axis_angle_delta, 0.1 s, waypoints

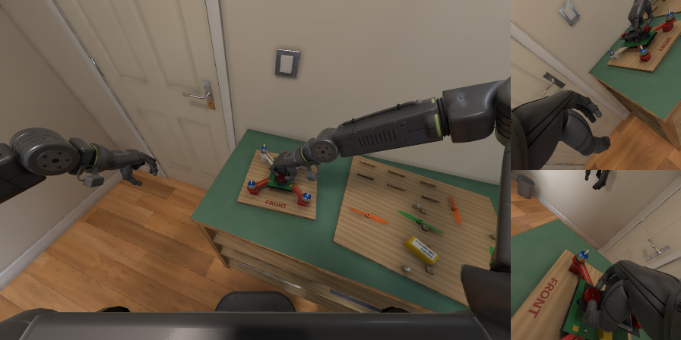R 486 -89 97, 0 0 -100, 45 89 0, 11, tips 14 22 90, 15 55 91, 5 37 58, -8 34 52, -18 34 46. L 429 316 172, 0 0 -100, -87 50 0, 32, tips 13 -17 104, 20 -62 105, 5 -62 105, -8 -34 55, -18 -32 50. Base. Head 0 50. Camera 129 0 561, 64 0 -77, 0 -100 0

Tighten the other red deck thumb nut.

right position: 0.0 0.0 0.0; rotation: -0.04 0.06 -1.00 3.7; gripper: 0.0; thumb: 0.0 0.6 -0.2; index: 0.1 -0.8 -0.3; middle: 0.0 0.0 0.0; ring: 0.0 -0.1 0.0; little: 0.0 -0.1 0.0
left position: 0.0 0.1 0.0; rotation: -0.22 0.35 -0.91 0.7; gripper: 3.2; thumb: 0.0 0.0 0.0; index: 0.0 0.0 0.0; ring: 0.0 0.0 -0.1; little: 0.0 0.0 -0.1
base: 0.0 0.0 0.0
head: -0.3 0.0
